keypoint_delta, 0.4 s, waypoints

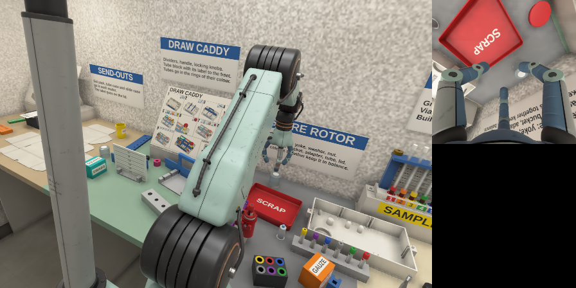R 273 464 808, 1 100 2, 16 -2 99, 59, tips 0 -38 146, 32 19 146, -32 19 146. Base. Camera 1474, 4 44 90, 100 -8 0

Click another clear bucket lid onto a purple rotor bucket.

R534534567501503501503498510t500500500i500500500m500500500 B500500500
